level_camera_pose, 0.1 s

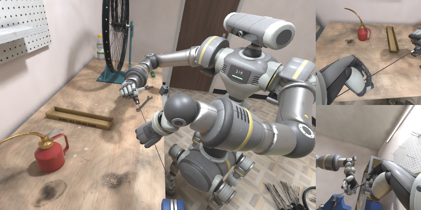R -33 325 516, 38 25 -89, -24 -90 -36, 0, tips 15 31 91, 16 45 92, 6 36 58, -8 35 51, -18 34 47. L 23 367 398, 20 74 64, 86 -45 25, 0, tips 14 -33 90, 16 -43 91, 6 -37 57, -8 -34 51, -18 -34 47. Camera 1413, 7 54 84, 99 -13 0
R492581379538525411476410464000t500500500i500500500m500500500r500500500l500500500 L506592350520574564586455525000t500500500i500500500m500500500r500500500l500500500

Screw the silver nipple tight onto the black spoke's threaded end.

R492582379538524411445428457000t501503498i501498498 L506592349t500498499i500503498
